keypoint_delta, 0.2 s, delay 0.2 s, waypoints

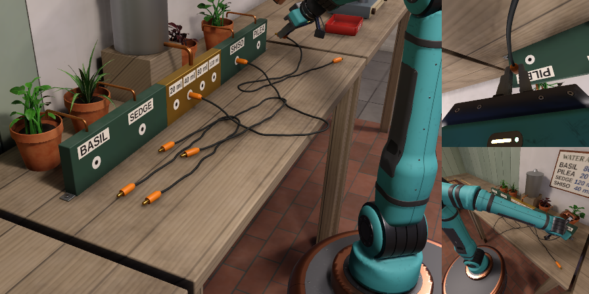R 212 534 1696, -51 71 49, -69 0 -72, 14. Camera 627, 1 49 87, 100 -1 0

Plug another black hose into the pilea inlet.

R493499513461499459487499473
